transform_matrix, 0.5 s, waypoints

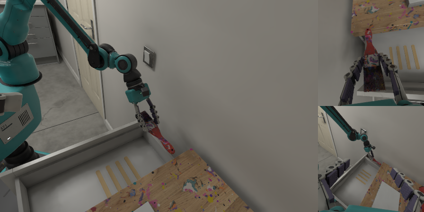R 515 -287 556, 35 81 -46, 93 -36 8, 116. L 716 42 217, 50 -29 -82, -59 -80 -8, 50. Camera 764 -463 723, -4 78 -63, 98 15 13
right matrix: 0.101 0.930 0.353 0.515 0.459 -0.358 0.813 -0.287 0.883 0.080 -0.463 0.556; gripper: 0.116
left matrix: 0.635 -0.593 0.495 0.716 -0.525 -0.801 -0.288 0.042 0.568 -0.077 -0.820 0.217; gripper: 0.050

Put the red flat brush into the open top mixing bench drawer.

right matrix: 0.100 0.930 0.354 0.516 0.458 -0.359 0.813 -0.288 0.883 0.081 -0.462 0.556
left matrix: 0.574 -0.592 0.566 0.709 -0.477 -0.803 -0.358 0.021 0.666 -0.064 -0.743 0.102; gripper: 0.040
